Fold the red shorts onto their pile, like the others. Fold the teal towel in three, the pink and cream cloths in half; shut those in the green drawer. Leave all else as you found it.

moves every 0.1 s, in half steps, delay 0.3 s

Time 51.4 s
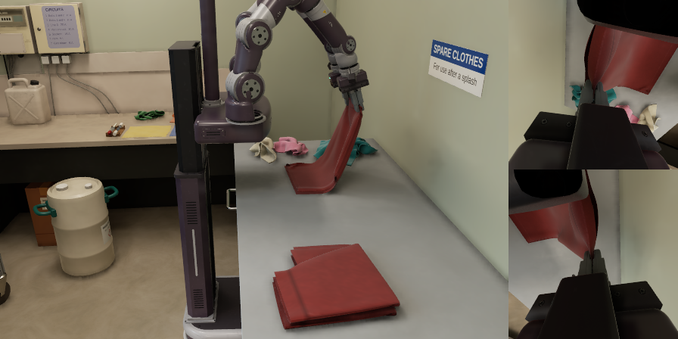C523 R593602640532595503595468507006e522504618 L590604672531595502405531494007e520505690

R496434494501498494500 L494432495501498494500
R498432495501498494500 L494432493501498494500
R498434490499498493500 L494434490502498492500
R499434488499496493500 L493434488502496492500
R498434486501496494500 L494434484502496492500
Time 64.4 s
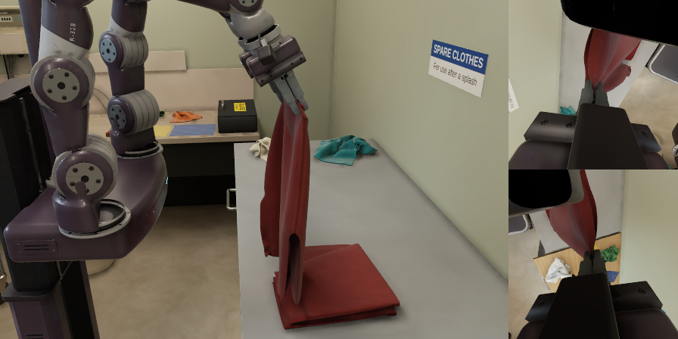C523 R524557465546588507587453513006e431496441 L519559496546588507412547487007e433498527

hold
hold
hold
hold
hold
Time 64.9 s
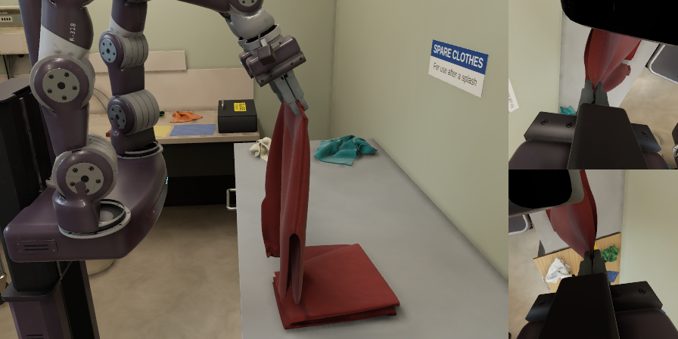C523 R524557465546588507587453513006e431496441 L519559496546588507412547487007e433498527

hold
hold
R504506500 L504504500
R513512500501498498500 L512512499501498498500
R525520498500496496500 L521520499502496496500
R532524497500496496500 L529522500500496496500
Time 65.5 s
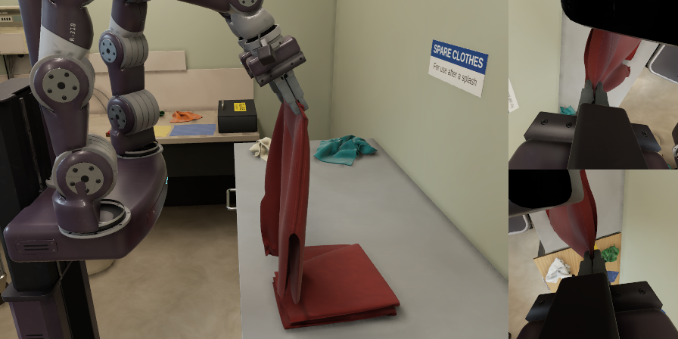C523 R524557465546588507587453513006e432496442 L519559496546588507413547487007e434498527

R538522500 L534522503500498496500
R539518503 L538518504
R539516507 L540514508
R541514511500500496500 L542512509500498496500
R541512511 L541512511
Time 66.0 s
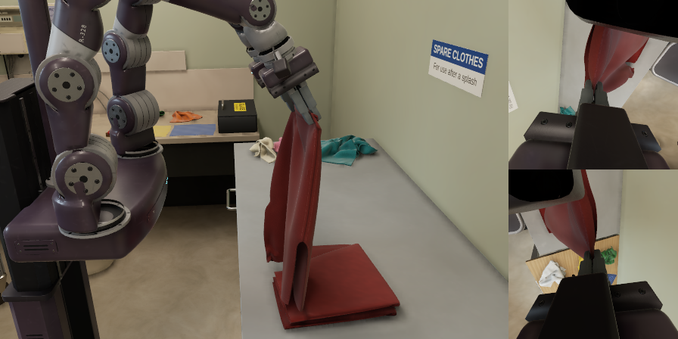C523 R532563464548588508586452515006e440497443 L526565496548588508414548486007e441500524

R538514509 L538514509
R537516506 L538516509
R537520506502500496500 L536518508502500496500
R537522506 L534522507
R534522507500500496500 L534524507500500496500
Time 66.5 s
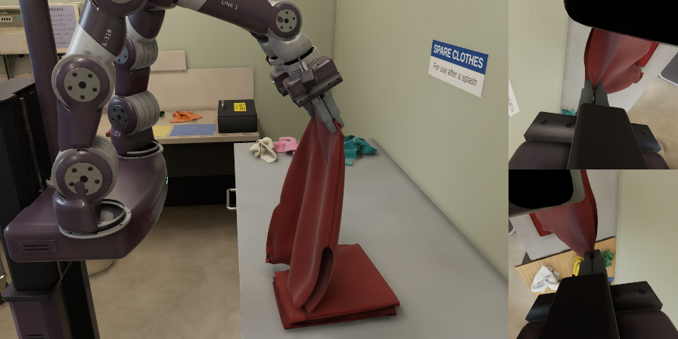C523 R544567467549587508586451515006e451501446 L538570499549587509414549485007e450503521

R532524506 L534526507500500496500
R532528506500500496500 L532526506
R532528506 L532526508500500496500
R529530505 L530526507
R522524504500500496500 L522524504
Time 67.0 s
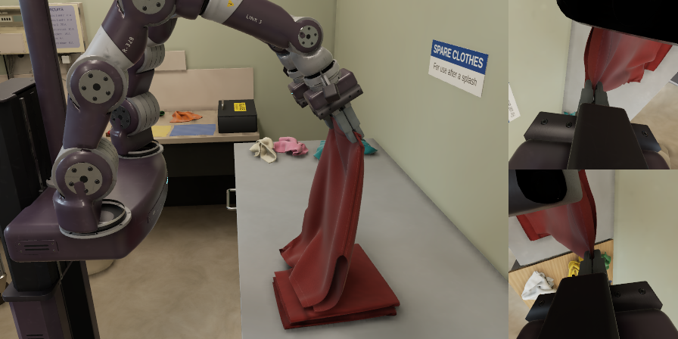C523 R555575469551586509584448514006e461505448 L549578501550586509415551485007e459507520

R514516502 L516516503502500496500
R506506501 L505506503
hold
hold
hold
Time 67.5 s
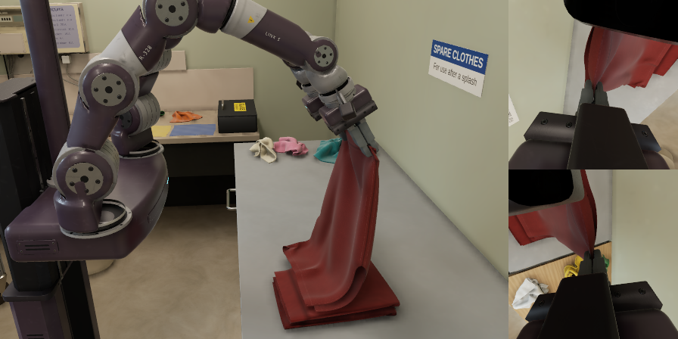C523 R561581470552585509584447514006e467509449 L556584502552585509416553486007e464511519

R497498501
hold
hold
hold
hold
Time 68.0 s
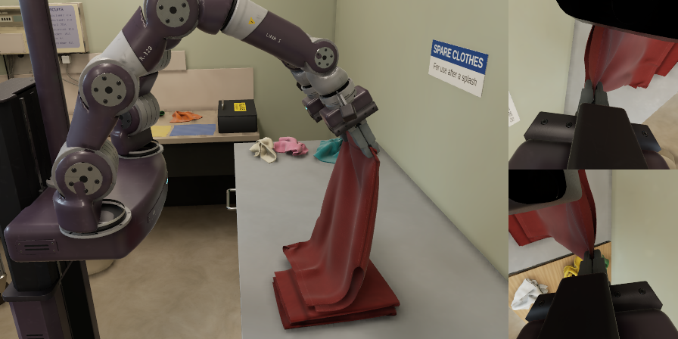C523 R561581470552585509584447514006e467509449 L555584502552585509417553486007e464511519

L497498501
hold
hold
hold
hold
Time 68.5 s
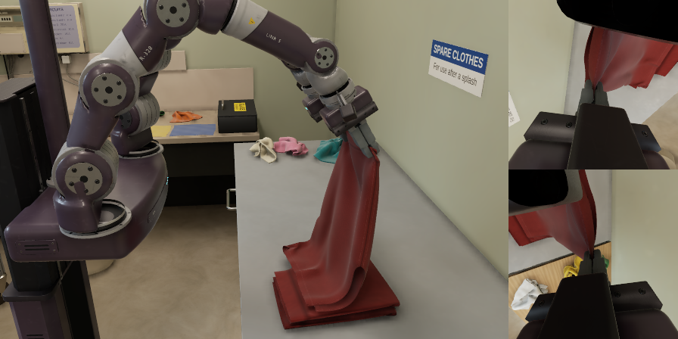C523 R561581470552585509583447514006e467509449 L555584502552585509417553486007e464511519

hold
hold
hold
hold
R506502501 L505500503
R516508503 L516506503
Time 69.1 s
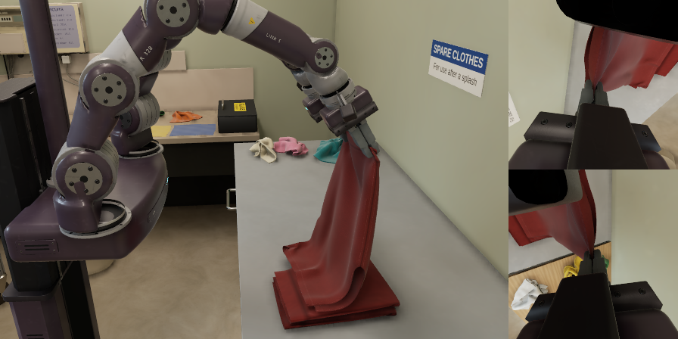C523 R561581470552585509584447514006e467509449 L555584502552585509417553486007e464511519

R529514505501498498500 L528512506
R537518506504498497500 L534516507499500497500
R539520507 L539518507500500496500
R537520506502500496500 L537518506
R534520507 L534518507500500496500
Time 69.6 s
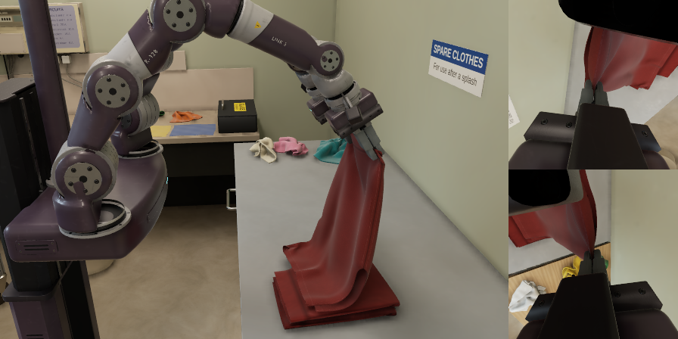C523 R566584471553584510583447515006e472513450 L560586503552585509416553486007e469514518

R534522507502500496500 L534520507500500496500
R536522508502500496500 L536520508500500496500
R537522506502500496500 L536520508
R535524505 L536522508502500496500
R533524505500500496500 L534522507503500495500
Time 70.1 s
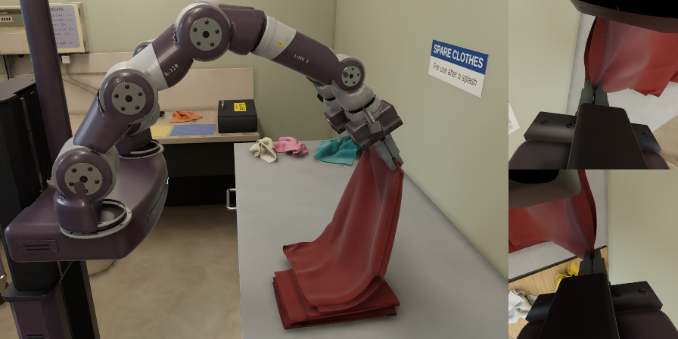C523 R576590473554584511583445514006e481521452 L571592504554584509417555486007e477522518

R532524506 L534522507
R532526506502500496500 L534522507500500496500
R532526506502500496500 L534524507
R532526506500500496500 L534526507500500496500
R531528506500500496500 L532528506
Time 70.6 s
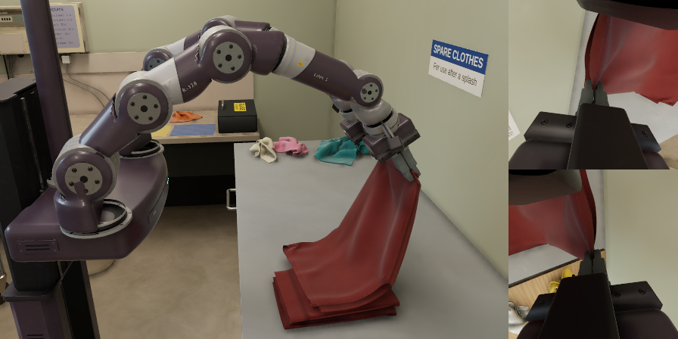C523 R586598474555583512582444513006e490532453 L581599506555583510418556486007e485531517

R529528505 L531526506500500496500
R524522505 L526520506
R516514503500500496500 L518512504
R506506501 L507504503
hold
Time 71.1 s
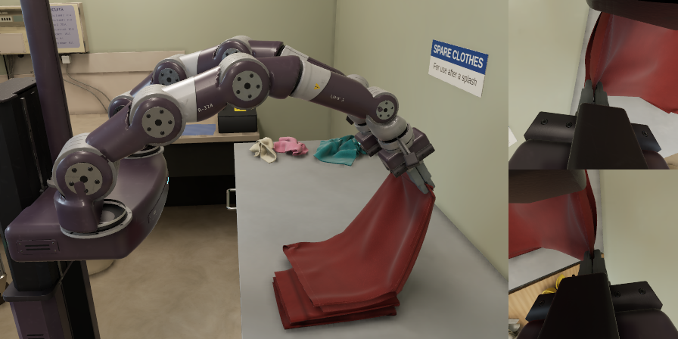C523 R596606476556582512581442513006e497544454 L591608508557582510420558486007e492542517

L496496500
hold
hold
hold
hold
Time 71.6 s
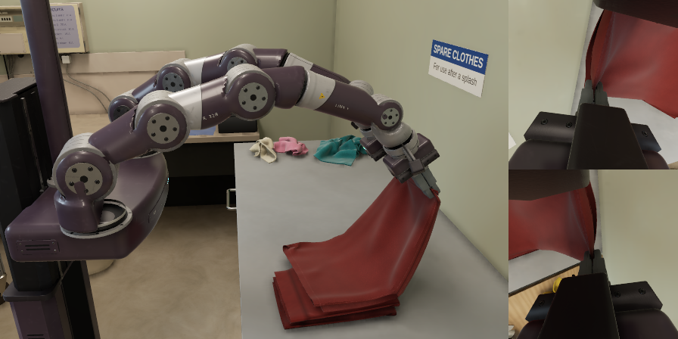C523 R597607476558581512580441513006e497545455 L592608508558581510420558486007e493544518

hold
R496496500
R497498501 L504496502501498498500
R502500501 L518498504
R502504501 L524502505
R498510499 L514506504
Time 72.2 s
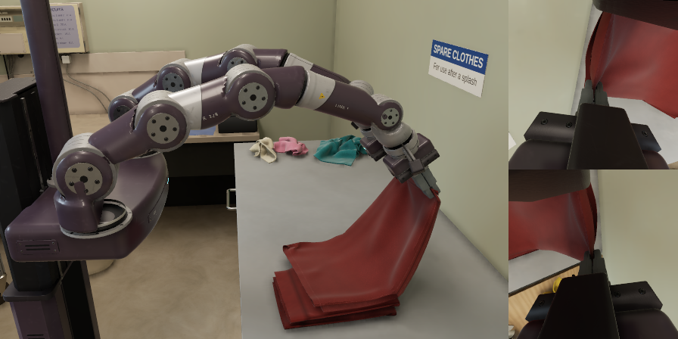C523 R597607476558581512580441513006e497545455 L593608508558581510420558486007e494545517

R486514498 L491510500
R469516494500500500500 L465516495
R455518492 L446522492
R449522491 L435528492
R451526492 L435532492500500500500
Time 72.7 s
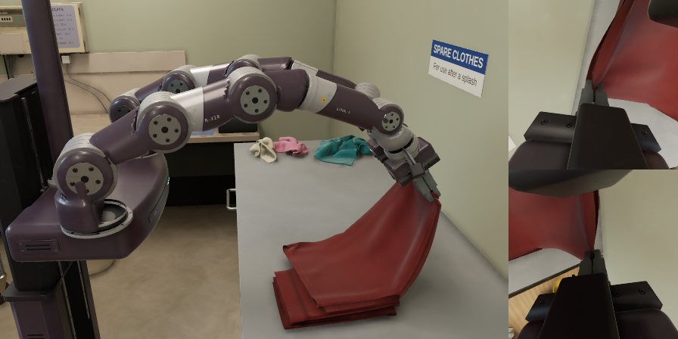C523 R597610476558581512580441513006e496544454 L595611508558581510420559486007e494547517

R454530494 L444534492
R457530493500500500500 L451534492
R461532493 L454534494500500500500
R461534493501500498500 L455536492
R461534495 L457538493501500498500
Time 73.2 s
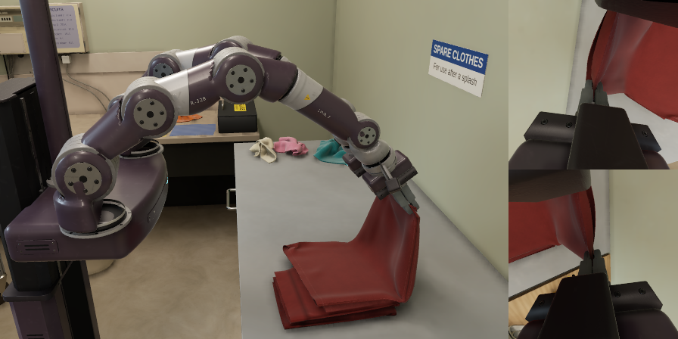C523 R585618474558581513580441513006e491536454 L580620506559580510421559486007e487538516

R459536494 L459540494
R461538495 L459540494501500498500
R461540493499500497500 L459540494
R461540493 L461540495
R461540493501500498500e506508501 L461540495501500498500
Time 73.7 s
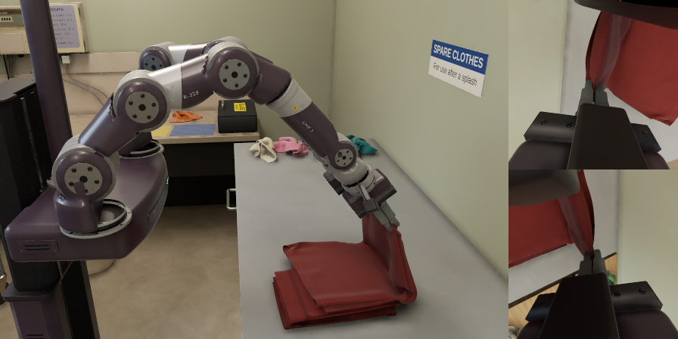C523 R574628472559580513579440513006e489535453 L569630504559580510421560487007e483541514

R461538495e508508502 L461540495
R461538495 L461538495499500497500
R459540494501500498500 L461538495499500497500
R459538494 L461534495500500496500
R459538494500500496500 L461534495
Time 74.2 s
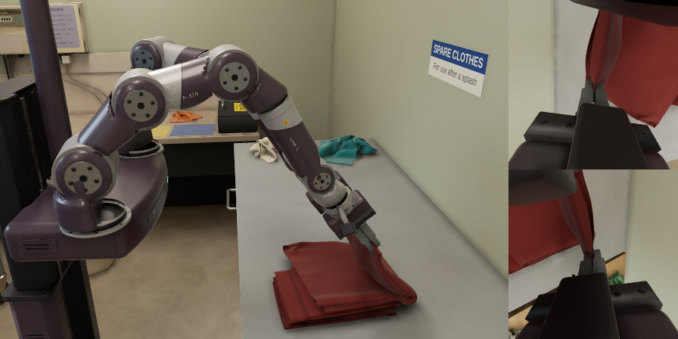C523 R565639470560579513578439512006e490537454 L559642502560579511422561487007e477548513

R461536495501500494500 L462534496502500496500
R459538494 L464534496503500495500
R459538494502500496500 L463532494501500494500
R459536494503500495500 L463532494501500494500e481524493
R459536494501500494500e506518501 L463532494500500496500e486522493
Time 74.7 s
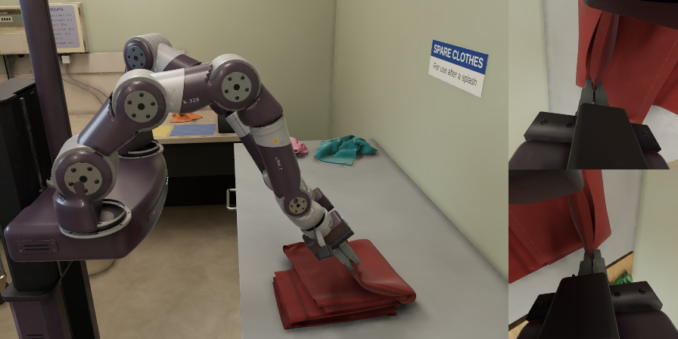C523 R554650469562577514576436512006e491542454 L549652501562577511424563487007e469557513

R457534493500500496500e508530502 L462530496500500496500e486520491
R457532493503500495500e505516503 L459528494501500494500e484520492
R455532492503500495500 L457528493501500494500e483520490
R453530491502500492500e504522500 L457526493501500494500e485518489
R452528493502500492500e504520502 L456526495502500492500e487518485
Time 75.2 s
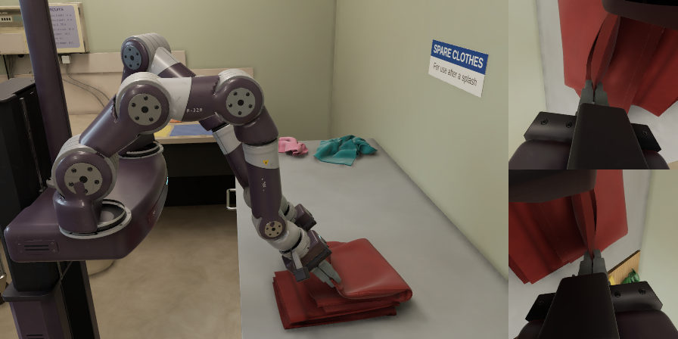C523 R542661467565574515573433511006e492550455 L538662499567574512427568488007e464562511

R457526493501500494500 L461522495
R465520495501500494500 L467518495500500496500e493510486
R475512497 L479510497500500496500
R487504499501500498500
L496500500
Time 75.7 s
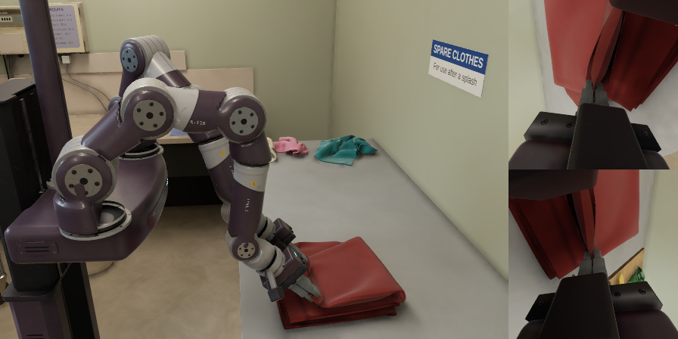C523 R532668465569570516570429510006e493559456 L529668497570570512431571488007e461566507

L497498501
hold
hold
R492500498500500500518 L491500500500500500517
R484502497 L485502499
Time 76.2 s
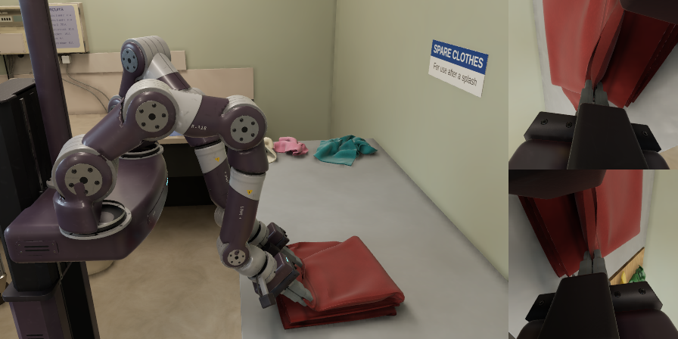C523 R530669464570569517569428510006e493560455 L527669497571569512432572488007e461567507

R486502498 L487500499
hold
hold
hold
hold
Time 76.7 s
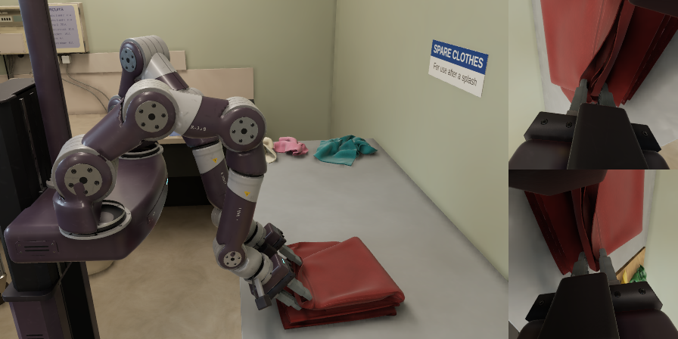C523 R528670464570569517569428510024e493561455 L525669496571569512432572488024e460567507

hold
R491498500 L490500498e505498494
R483500499499500502500e497502501 L484502497499500502500e505492489
R475502497500500504500 L475502497500500504500
R469502494499500506500 L469502496500500504500
R467500495499500506500 L465500495499500506500
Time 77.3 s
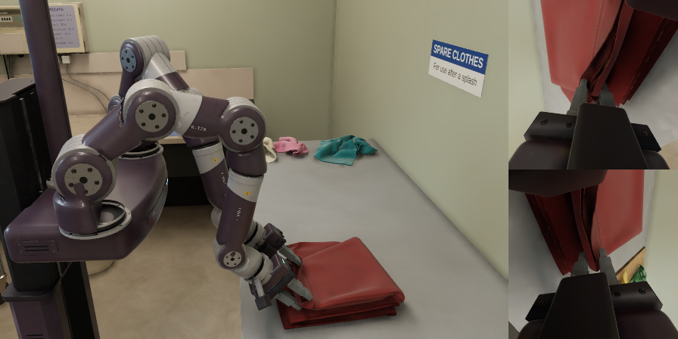C523 R527670464570570517569428510024e493561456 L524670496571570512431572488024e460566505

R467498495498500508500 L467498495498500510500
R467496495498500510500 L467498495497500512500
R467494495497500512500 L468494494497500512500
R472494498498500510500 L473492496499500511500
R481494498498500508500 L481494498500500509500
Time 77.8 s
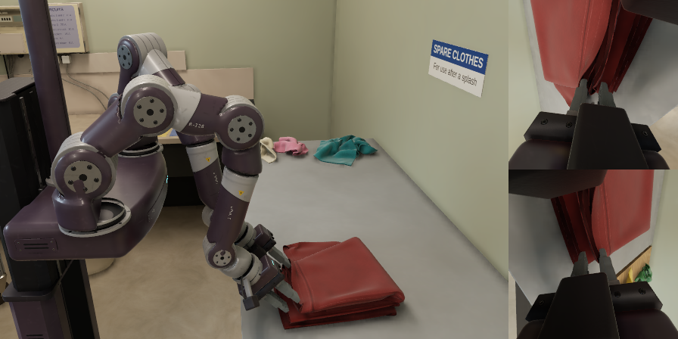C523 R518670462565575516574434511024e492559456 L515670495565575511426566487024e458562504

R489496499 L489496499
R496496500
hold
hold
R496490500499500506500 L496490500497500505500
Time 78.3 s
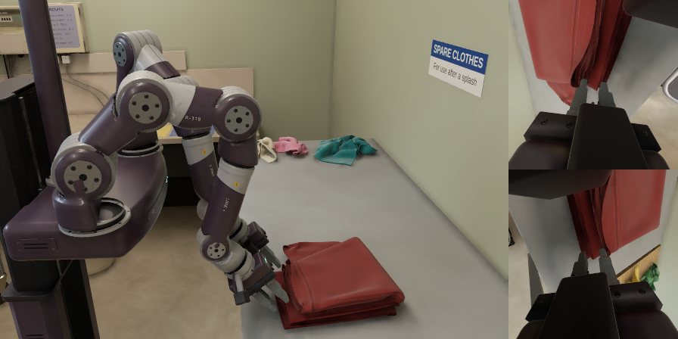C523 R514669462560579515578438512024e491556456 L511669494561579511422562487024e457559504

R491476500498500514500 L491476500498500514500
R489462499494500522500 L489462499496500522500
R487450499492500527500 L489452499495500529500
R489442499493500530500 L491444500495500529500
R496440500494500528500 L496440500496500527500
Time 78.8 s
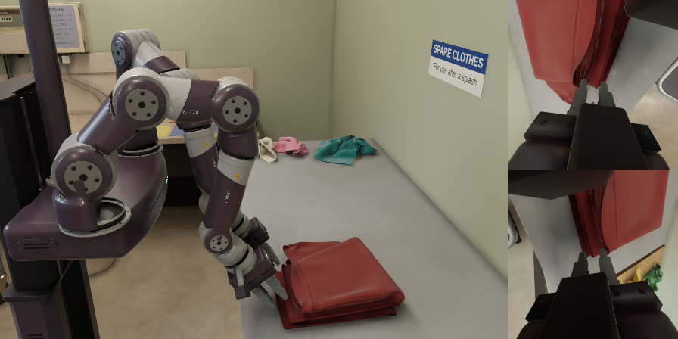C523 R512663461550586512585448513024e489547455 L509663494551586509415551486024e458552505

R504438500494500526500 L502436501497500525500
R510436502493500523500 L510436502497498525500
R514438502495500520500 L514440504496498522500
R518444504496498518500 L517446506498500519500
R519448502494500517500 L517452506499500517500
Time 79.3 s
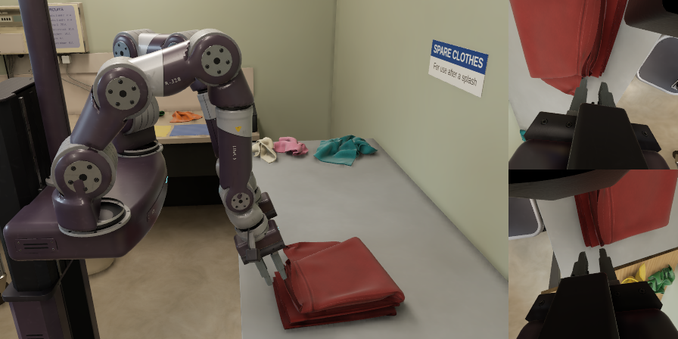C523 R513649461531595507594468515024e481526453 L510648493531595505407532484024e468530505

R518454504496500514500 L514460507498500514500
R514464504498500510500 L510468502498500510500
R507480503 L504482500499500506500
hold
hold
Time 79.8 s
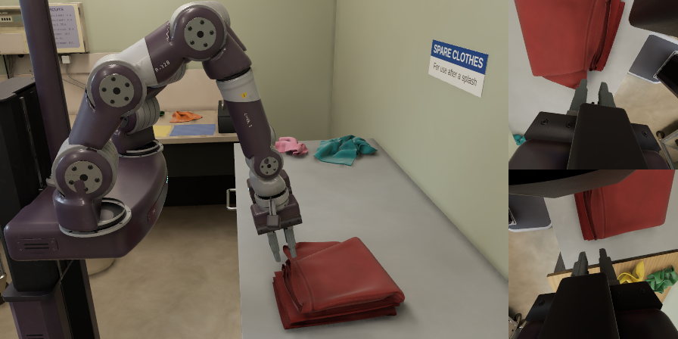C523 R517636462518598504597482517024e476518452 L515636495518598503403519483024e474519508

hold
R497498501
hold
R496500503
L497498501
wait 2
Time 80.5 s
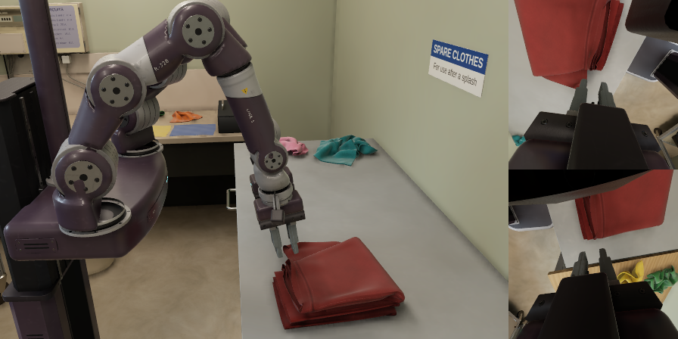C523 R518636462517598504597482517024e476518452 L515636494517599503403517483024e474519508

R508498502504506502540 L504498511496494498540
R519498502505514503540 L511498523494486499540
R529498505509522504540 L518500537491478500524
R535500505511528505500 L525502545487472500500
R539502505512532503500 L529502547485468499500
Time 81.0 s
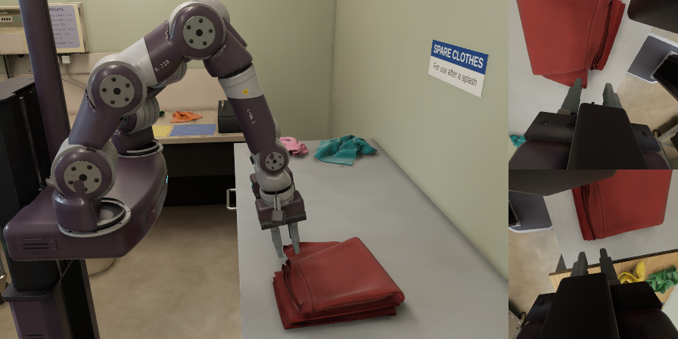C523 R520636463516598505598483512057e477518452 L516635497517598502404517478064e474519510

R541502506512532503500 L532502546485468499500
R541504506514532504500 L531502541487468500500
R540504508514532504500 L533504538487468499500
R542504509514530502500 L535504534487468499500
R542504509514530502500 L535506530487468500500
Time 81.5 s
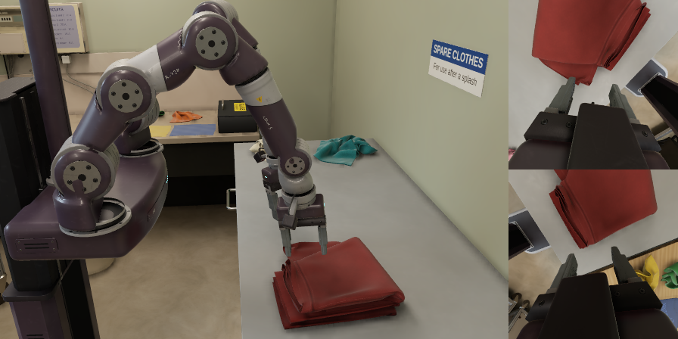C523 R531637464514598512598488482066e483523450 L524636509517598494414512450065e480520521

R542504509512532503500 L535506523485470499500
R541506511512532503500 L535506519486470498500
R541508511512532503500 L539506512487468499500
R543508511511532501500 L539508505490468498500
R549508514508532497500 L546508502494468495500
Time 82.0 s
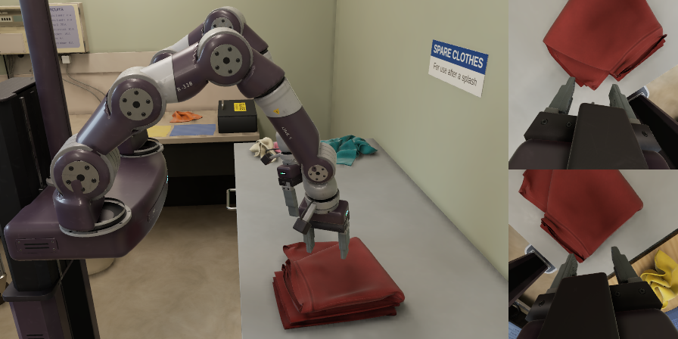C523 R544639467515597520587497450066e489530449 L536639517521597486435503424065e484524528

R552510516504534495500 L552510502496466494500
R557512520503534493500 L558512503499466493500
R559516525503534493500 L563516503499466493500
R560518528503534493500 L564518501499466493500
R560522528503534493500 L564520501501466494500
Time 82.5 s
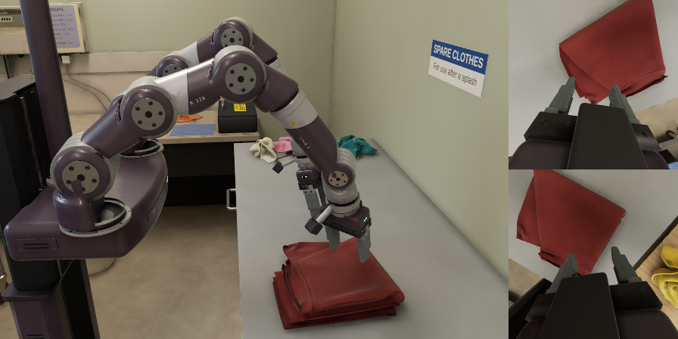C523 R558642472523595520567499426066e494538451 L550642517529595489462501408065e490532528

R557524529503534493500 L561524502502466492500
R553526527503534493500 L556528502500466491500
R545528526502532492500 L550528501500466491500
R537532520502532492500 L543530503500466491500
R526536515504534491500 L530534503500468491500
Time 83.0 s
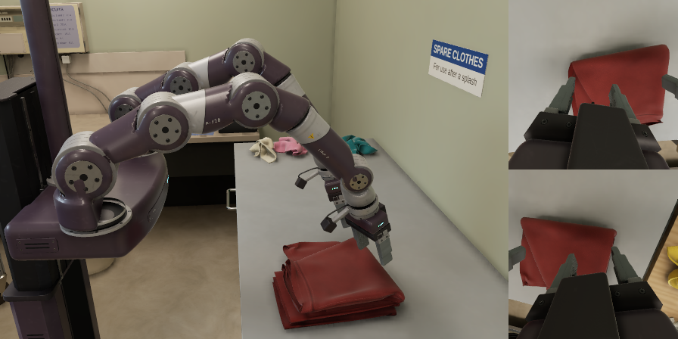C523 R574649479533593514540499408066e499553457 L567649518536593498493501400065e496545525

R516540508503532493500 L517540501499470493500
R505552503500518496500 L506552501500480496500
R499564502499506497500 L500564500
R497562501 L496562498
R498548499 L496548498
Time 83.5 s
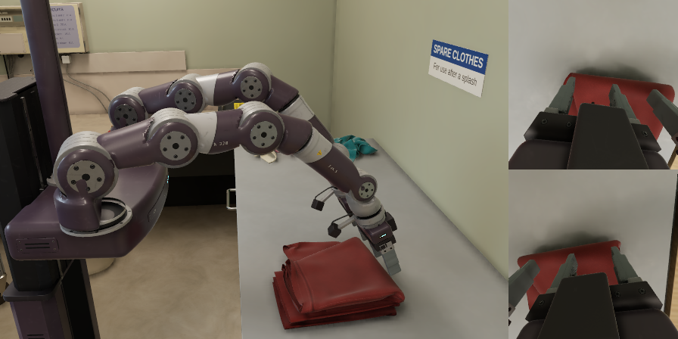C523 R579660482539592507517500402066e501567461 L573659519539592507517500401065e500559522

R496524498 L496526500
R496506500
hold
hold
R498508499 L498508499
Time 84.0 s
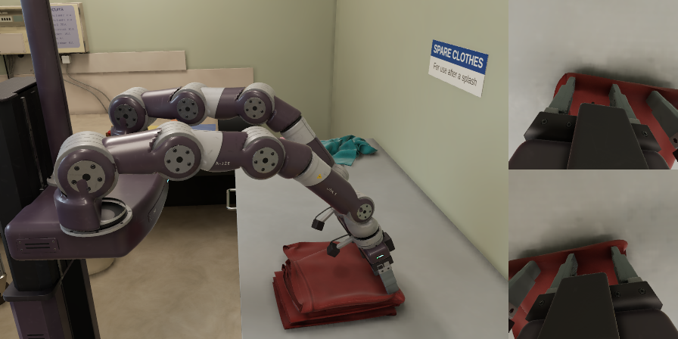C523 R579670482540592507517500401066e501577462 L573670519540591507517500401065e501568522

R498516499 L498516499
hold
R495510497
hold
hold
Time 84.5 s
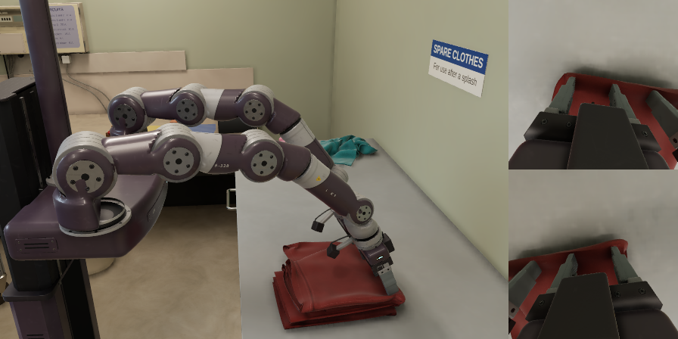C523 R580671482540591507517500401066e501579462 L573671518540591507517500401065e501569522

R494490499 L496490500
R494470499 L494468499
R492444498 L492442498
R486426496 L487426499
R480428495500502504500 L482428500499502506500
R476440491499504513500 L479440501499504513500
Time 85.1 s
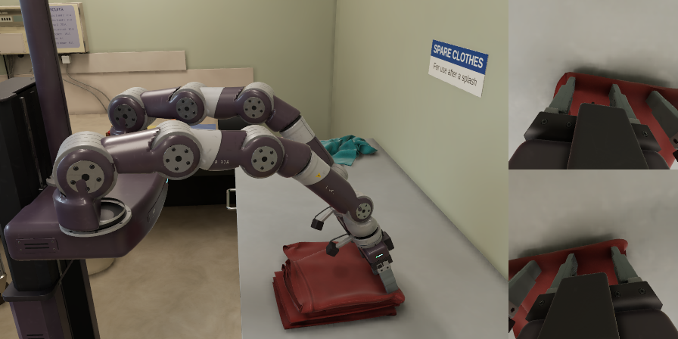C523 R579666482540591507517500401066e501572462 L573665518540591507517500401065e501563522

R473450483499504517500 L479450503499504517500
R468454474498504519500 L478454505498504519500
R457456464498504519500 L472456507498506519500
R450456456498504519500 L469456510498506519500
R442460449498506519500 L465458514498504519500
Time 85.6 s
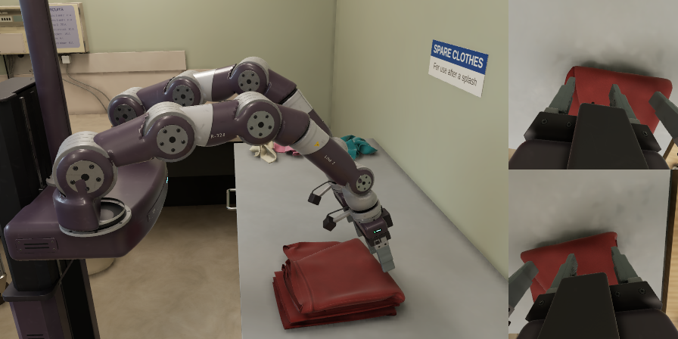C523 R573650478531595505514500401066e499556460 L568650519530595505514500401065e498550524

R439462442498506519500 L461462517498504519500
R433468435498504519500 L460468519498504519500
R428474428497504521500 L459472521498506519500
R422478421497504521500 L456478523498506519500
R420482421498506519500 L453482524499504517500
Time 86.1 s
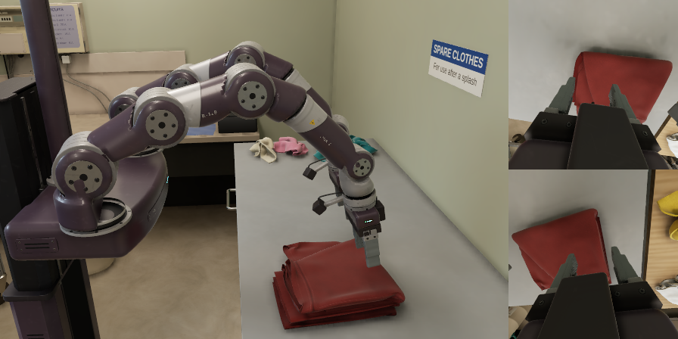C523 R560641466517598503510501401066e495540452 L560641522516599502510500401065e495541527

R430488432497504516500 L458490522499502515500
R447494449499502513500 L470494517499502513500
R472498471498502508500 L482498509
hold
R496498498
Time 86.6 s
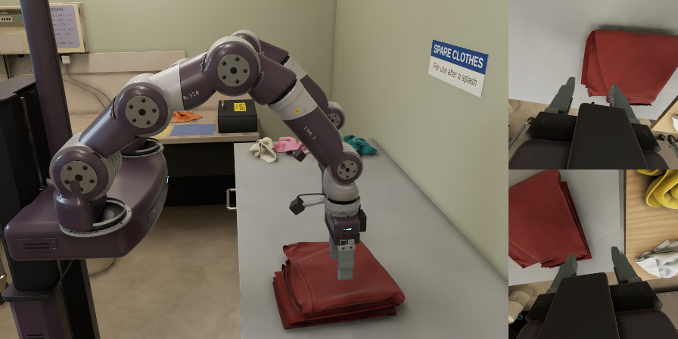C523 R542637447502600500507500400066e490530443 L550637528502600500506500400065e493537531

hold
hold
R498498499 B501503500
B502507500
B504513500
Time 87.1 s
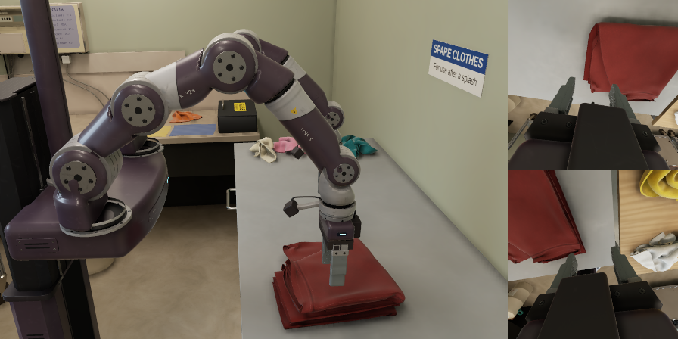C523 R540637445500600500506500400066e490530442 L548637529500600500506500400065e493537531

B505519501
B507524501
B508529501
B510534501
B511539501
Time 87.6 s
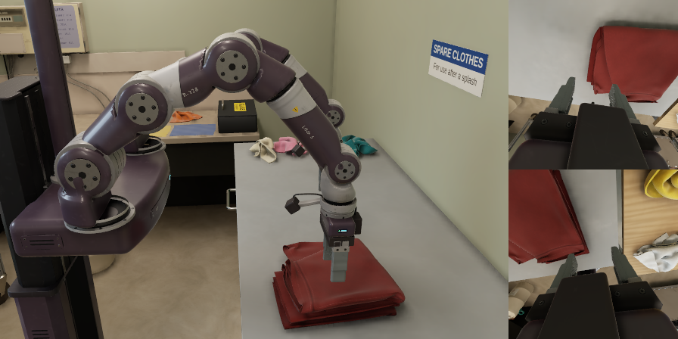C523 R541637451500600500506500400066e492530450 L550637535500600500506500400065e495537540

B512543501
B514548502
B515552502
B516556502
B517559502
